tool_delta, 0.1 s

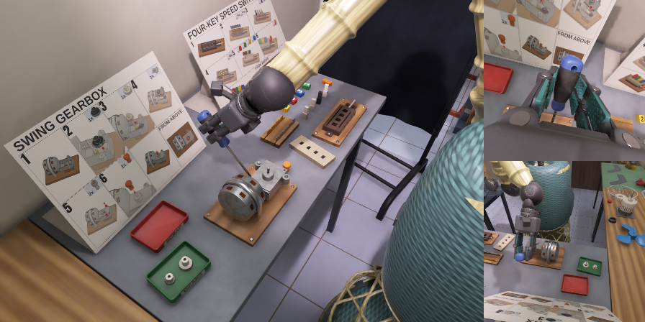R -64 594 688, -53 76 38, 57 -1 82, 32. Camera 761, 0 72 70, 100 0 0

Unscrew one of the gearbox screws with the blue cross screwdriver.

R495500483500489500468
